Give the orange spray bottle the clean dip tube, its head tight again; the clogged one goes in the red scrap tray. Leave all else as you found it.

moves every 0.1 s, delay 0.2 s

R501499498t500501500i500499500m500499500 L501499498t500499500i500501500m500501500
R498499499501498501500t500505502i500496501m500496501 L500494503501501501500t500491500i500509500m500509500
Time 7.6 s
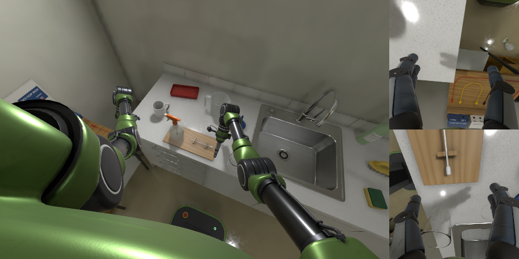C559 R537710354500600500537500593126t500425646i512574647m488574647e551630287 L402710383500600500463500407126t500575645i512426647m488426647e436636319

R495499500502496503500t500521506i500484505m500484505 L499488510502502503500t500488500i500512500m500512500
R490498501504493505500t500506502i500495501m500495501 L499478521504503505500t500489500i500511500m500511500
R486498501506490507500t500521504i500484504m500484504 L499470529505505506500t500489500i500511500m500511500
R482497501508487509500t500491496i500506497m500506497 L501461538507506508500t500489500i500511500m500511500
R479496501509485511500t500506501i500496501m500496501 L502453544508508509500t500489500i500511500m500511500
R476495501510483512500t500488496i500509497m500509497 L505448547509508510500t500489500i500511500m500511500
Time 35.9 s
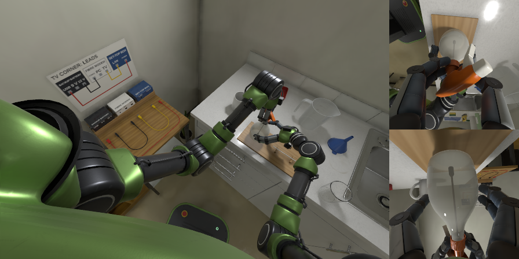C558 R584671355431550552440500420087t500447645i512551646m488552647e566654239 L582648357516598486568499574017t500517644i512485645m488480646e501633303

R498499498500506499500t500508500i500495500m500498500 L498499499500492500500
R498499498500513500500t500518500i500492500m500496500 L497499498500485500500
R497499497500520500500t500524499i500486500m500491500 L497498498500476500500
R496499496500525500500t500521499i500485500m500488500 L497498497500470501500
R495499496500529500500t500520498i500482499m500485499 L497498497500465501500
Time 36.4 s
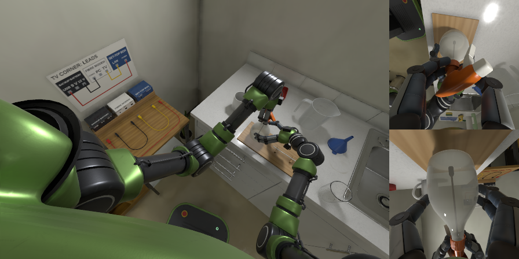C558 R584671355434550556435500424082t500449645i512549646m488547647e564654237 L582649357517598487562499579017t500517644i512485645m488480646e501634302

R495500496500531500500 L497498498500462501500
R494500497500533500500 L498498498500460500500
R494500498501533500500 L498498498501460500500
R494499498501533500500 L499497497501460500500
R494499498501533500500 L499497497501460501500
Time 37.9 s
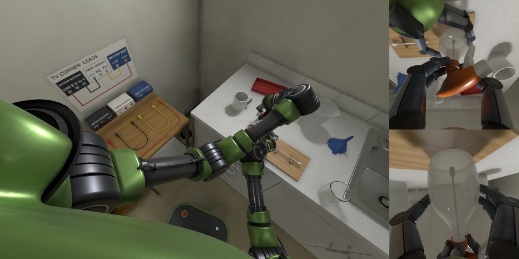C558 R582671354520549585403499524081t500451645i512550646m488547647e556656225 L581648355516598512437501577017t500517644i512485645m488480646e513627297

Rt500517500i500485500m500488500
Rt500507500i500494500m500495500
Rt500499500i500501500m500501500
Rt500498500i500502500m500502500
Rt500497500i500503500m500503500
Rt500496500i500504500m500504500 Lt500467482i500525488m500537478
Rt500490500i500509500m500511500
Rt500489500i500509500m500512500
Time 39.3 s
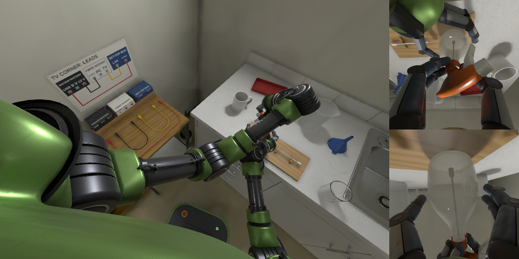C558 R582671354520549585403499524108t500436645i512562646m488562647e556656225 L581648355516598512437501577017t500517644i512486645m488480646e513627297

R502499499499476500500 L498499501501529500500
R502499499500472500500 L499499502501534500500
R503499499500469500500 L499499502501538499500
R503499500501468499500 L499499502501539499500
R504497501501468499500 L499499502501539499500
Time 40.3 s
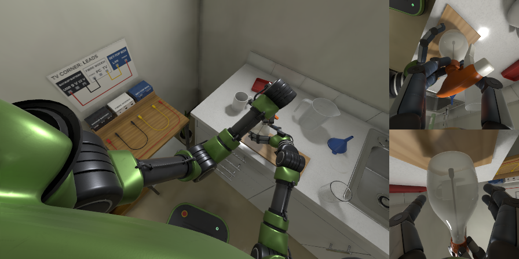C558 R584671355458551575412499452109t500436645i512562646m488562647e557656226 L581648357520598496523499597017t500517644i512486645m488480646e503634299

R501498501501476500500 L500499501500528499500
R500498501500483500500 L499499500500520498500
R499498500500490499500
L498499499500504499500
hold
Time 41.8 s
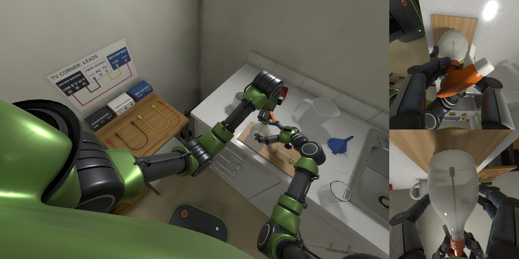C558 R585671354430550552440499420083t500449645i512550646m488547647e566654239 L582648357517598487567498574017t500517644i512486645m488480646e500634303

R497501497500517500500t500522499i500483500m500489500 L497499498500476501500
R495501497501521500500m500487500 L497499497501470501500
R495501497501524500500t500521498i500481499m500486499 L497500497501465501500
R495502497501526500500t500520498 L498500497501461501500
R495502497501528501500 L498500497500459501500
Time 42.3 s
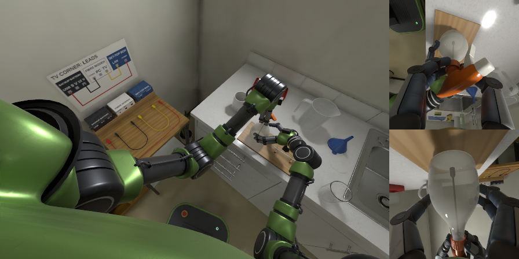C558 R584671354440550563428499431081t500451645i512550646m488547647e561655233 L581649357519598491548499588017t500518644i512486645m488480646e501635300

R494502497501528500500 L498500497500458501500
R494502498501528500500 L498500497501458501500
R494501499501528500500 L499500497501459501500
R495501499501527500500 L500500497500461501500
R496500500502525499500 L500499498500464501500
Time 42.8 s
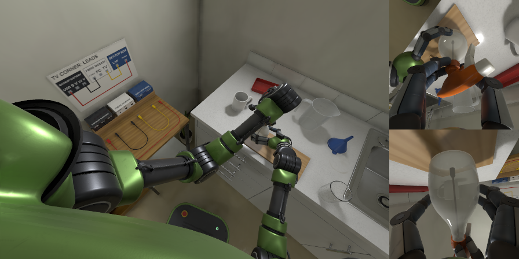C558 R583672354469549581406499465080t500451645i512550646m488547647e555656221 L581649356520598503490499599017t500518644i512486645m488481646e506633297

R497500500502522499500 L500499498500469501500
R497500500501518499500 L499500498500474501500
L499500498500483501500t500466481i500523489
R498500499500505499500
R499500499500502500500
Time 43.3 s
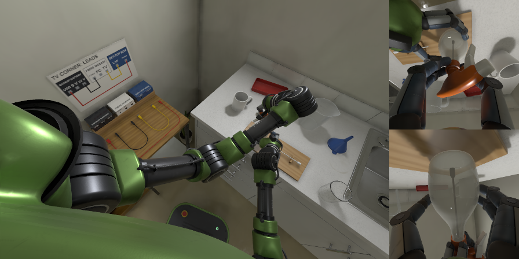C558 R583673354499547588400499499080t500451645i512550646m488547647e556655219 L581650356514598512442498582017t500518644i512486645m488481645e513628297

hold
hold
L499492500
L499485500500502500500
L499478500500508500500
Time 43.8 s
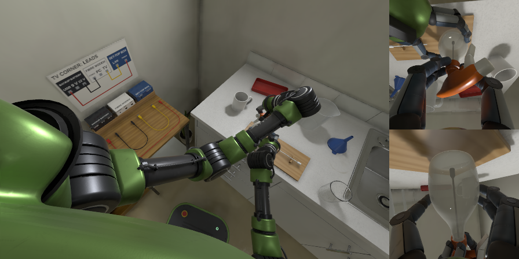C558 R583673354503547588400499504080t500451645i512550646m488547647e556655220 L581650355513598513436498577017t500518644i512486645m488481645e514627297

L498478500500515500500
L498480501500523500500
L498483501500528500500
L498485502500531500500
L499486501500532500500
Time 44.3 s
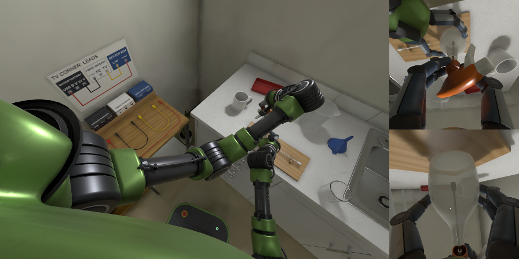C558 R583673354503547588400499504080t500451645i512550646m488547647e556655220 L581643356514598511448498586017t500518644i512486645m488481645e514626298

L499487501500532499500
L499486501500532499500
L498486502500532499500
L499486502500532500500
L499487502500531500500
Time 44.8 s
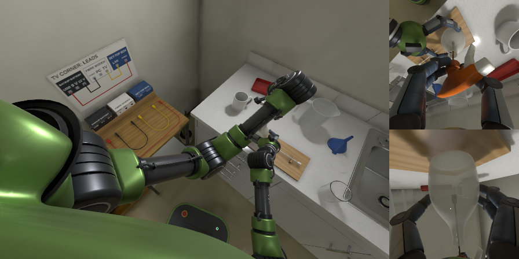C558 R583673354503547588400499504080t500451645i512550646m488547647e556655220 L581637356518598503493499600017t500518644i512486645m488481645e510629299

L499487501500528499500
L499489501500523499500
L499492500500517499500
L499495500500511500500
hold
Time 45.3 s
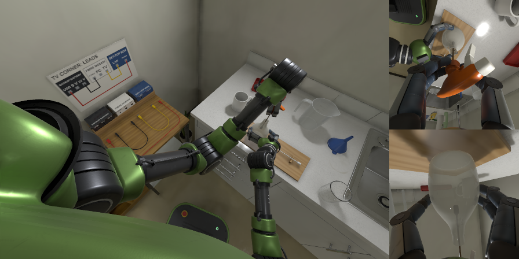C558 R583673354503547588400499504080t500451645i512550646m488547647e556655220 L581632357517598495536499593017t500518644i512486645m488481645e508628303

hold
L499499499
hold
L499498499
L499493498
L499487497501499500500
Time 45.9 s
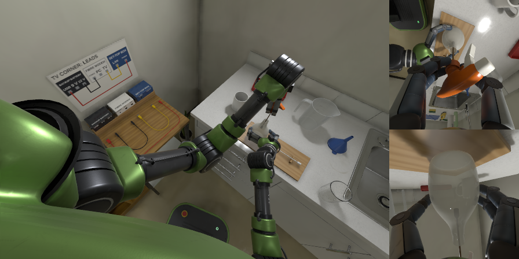C558 R583673354503547588400499504080t500451645i512550646m488547647e556655220 L581630357516598493545499589017t500518644i512486645m488481645e508628304

L499480497
L499476497
L499474499501500500500
L499474499
L499474499
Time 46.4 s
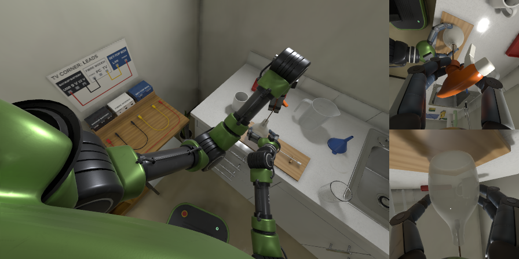C558 R583673354503547588400499504080t500451645i512550646m488547647e556655220 L581624356516598494544498590017t500518644i512486645m488481645e510626305

L499473499
L498475499
L498477500
L498485500
hold
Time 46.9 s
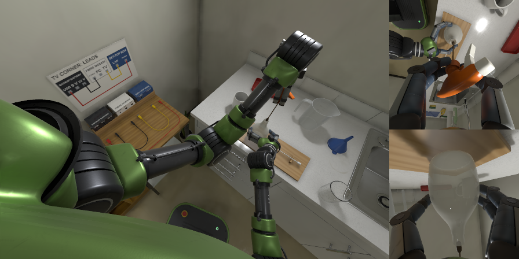C558 R583673354503547588400499504080t500451645i512550646m488547647e556655220 L581613356516599495544497590017t500518644i512486645m488481645e514620308

hold
L499499499
hold
Rt500515499i500486500m500490500 L499498499
Rt500505500i500495500m500496500 L500495498
Rt500499500i500501500m500501500 L503492497
Rt500498500i500502500m500502500 L508492495
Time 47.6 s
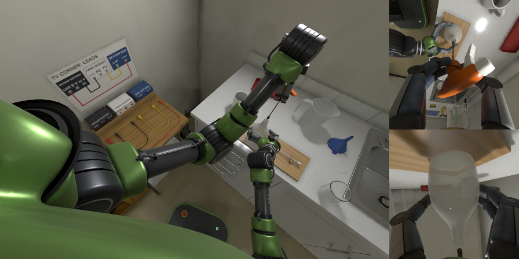C558 R583673354503547588400499504081t500451645i512550646m488547647e556655220 L581610356516599495544497590017t500518644i512486645m488481645e515618309

R499499499t500497500i500503500m500503500 L513494493
R499495495t500496500i500504500m500504500 L517497492
R499489490t500488500i500511500m500512500 L518498491
R498481481t500490500i500508500 L517499492t500465480m500536479
R499474475502500500500 L515499492t500470484i500519491m500533482
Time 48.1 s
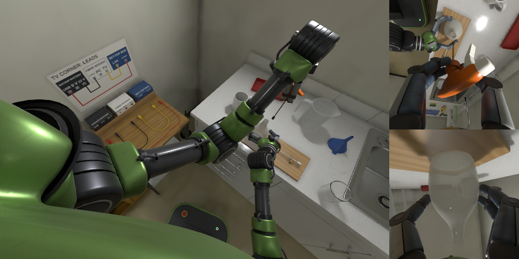C558 R583672353503547588400499504089t500447645i512554646m488551647e556655219 L586608354516599495545498590017t500518644i512486645m488481645e518615308

R501465469504499500500t500498500i500501500 L513499492t500475488i500514494m500529485
R504456466507499500500 L511499493t500476489m500528486
R509448468511498499500 L509499495
R513443472515497499500 L507499496
R518443479518497500500
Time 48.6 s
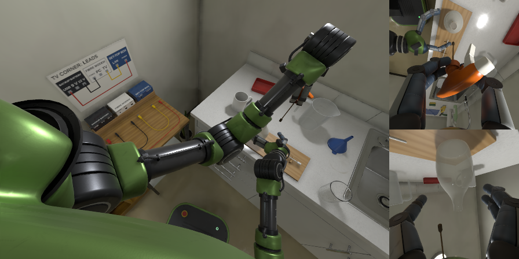C558 R584659342502543590400499503106t500438645i512561646m488561647e555654210 L593608351516599495544498590018t500518644i512486645m488480646e522612306

R519445485520497500500
R519450491520497500500
R517456493518497500500
R515462494516497500500
R513468495513498500500
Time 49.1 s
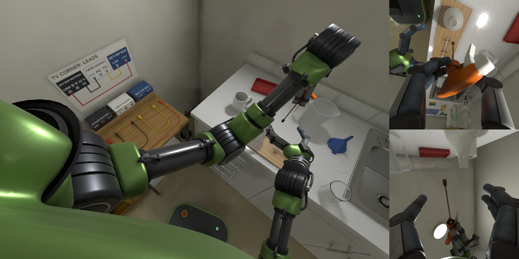C558 R591635335498518598400499498106t500438645i512561646m488561647e549653202 L595608351516599495544497590018t500518644i512486645m488480646e523612306

R510475496511499500500
R507481497508499500500
R503488497
hold
R499498499501500499500
